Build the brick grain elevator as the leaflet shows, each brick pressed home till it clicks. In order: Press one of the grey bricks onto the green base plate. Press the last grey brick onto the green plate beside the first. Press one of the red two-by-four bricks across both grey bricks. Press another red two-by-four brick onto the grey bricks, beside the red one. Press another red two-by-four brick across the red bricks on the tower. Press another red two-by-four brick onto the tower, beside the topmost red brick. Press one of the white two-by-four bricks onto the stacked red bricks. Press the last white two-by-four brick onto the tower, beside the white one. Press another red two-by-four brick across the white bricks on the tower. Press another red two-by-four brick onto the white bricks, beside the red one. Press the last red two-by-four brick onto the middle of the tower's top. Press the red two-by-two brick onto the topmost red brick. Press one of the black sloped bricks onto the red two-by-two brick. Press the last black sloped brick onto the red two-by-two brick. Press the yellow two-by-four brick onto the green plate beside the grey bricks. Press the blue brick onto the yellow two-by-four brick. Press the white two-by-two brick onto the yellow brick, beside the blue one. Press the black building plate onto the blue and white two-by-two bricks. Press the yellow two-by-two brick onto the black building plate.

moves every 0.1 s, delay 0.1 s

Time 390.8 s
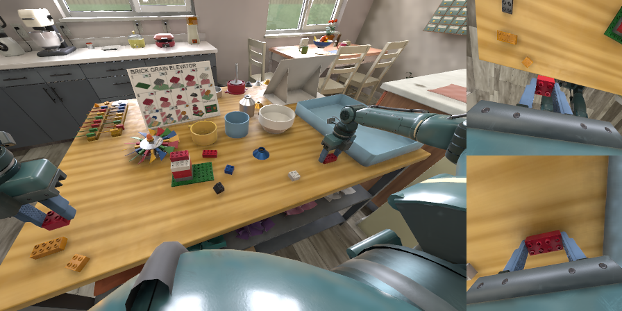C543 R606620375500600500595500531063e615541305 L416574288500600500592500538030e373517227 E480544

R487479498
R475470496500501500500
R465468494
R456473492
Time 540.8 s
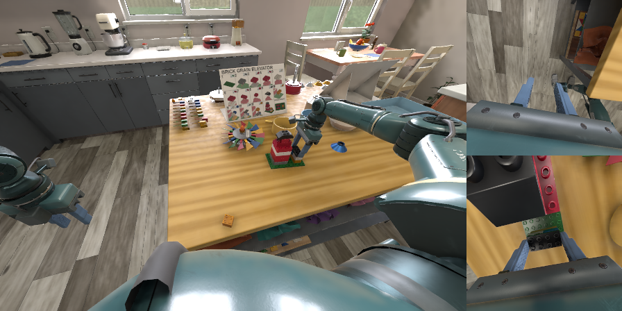C543 R576618386482598499489499599063e603548316 L399602297500600500598500520041e371528231 E480544

R499501501
R499501500
R499501499
R500501499
R500501500
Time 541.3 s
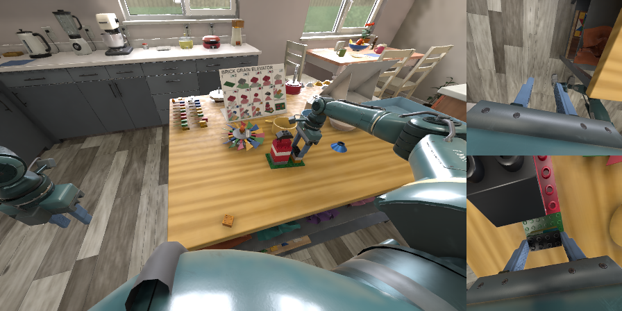C543 R575618386483598499489499599063e603548316 L399602297500600500598500520041e371528231 E480544

hold
R500502500
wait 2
R500508500
R500513500500500499500
R500516500
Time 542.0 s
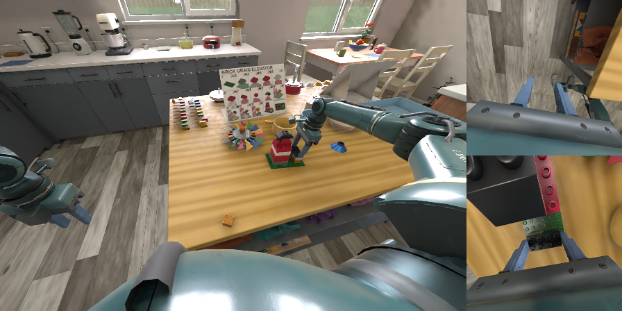C543 R575618387482598499489499599063e603549316 L399602298500600500598500520041e371528231 E480544

R499517500
hold
hold
hold
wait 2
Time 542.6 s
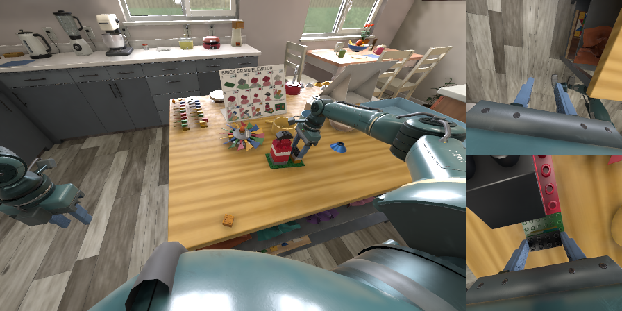C543 R576619387483599499489499599063e602549317 L399602298500600500598500520041e371528232 E480544

R500508500
R500502500500500500510
R500500500
hold
hold
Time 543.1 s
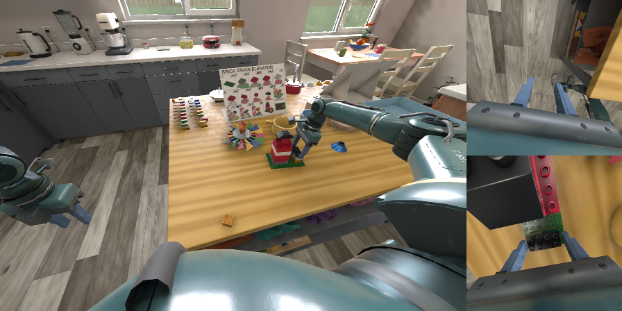C544 R575619386483599499489499599073e602549316 L399602297500600499598500520041e371528231 E480544

R500497500
R500488500
R500475501
R500461501e505482499
